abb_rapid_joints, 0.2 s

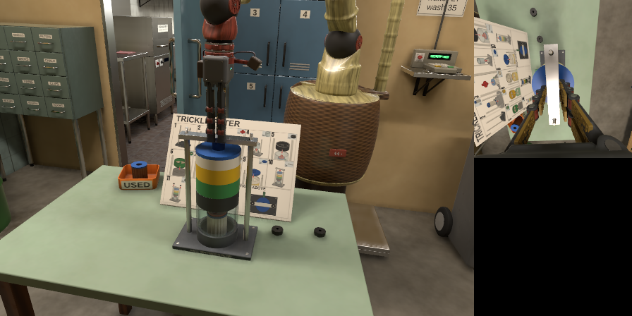R joints 36 30 24 69 0 56 62, 589 -404 314, 0 0 -100, 99 -14 0, 27. Torso joints 305. Camera 1337 -331 572, -92 -3 -40, -5 100 4
MoveAbsJ [36.0,30.3,23.7,69.4,0.0,56.5,61.9], vmax, fine, tool0;
g_MoveTo 27.1;
Set_torso [305.4];

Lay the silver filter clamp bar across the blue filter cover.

MoveAbsJ [36.0,30.2,23.8,69.5,0.0,56.3,61.9], vmax, fine, tool0;
g_MoveTo 50.3;
